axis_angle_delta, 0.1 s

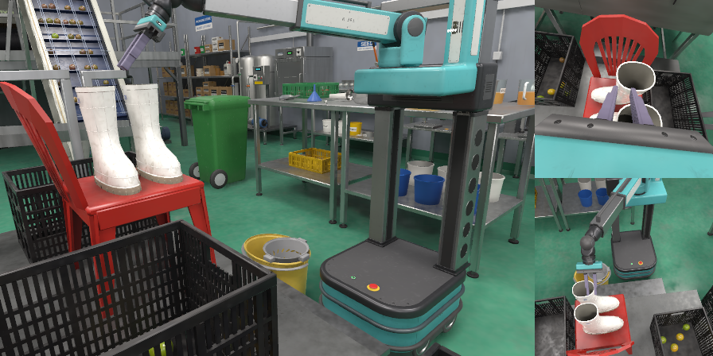R 914 -393 1141, 64 -6 -77, -5 -100 3, 28. Camera 1313 784 1107, -60 -75 -28, -77 63 -3

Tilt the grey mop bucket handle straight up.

position: -5.6 -0.8 -0.4; rotation: -0.11 0.89 -0.44 6.3; gripper: 0.0
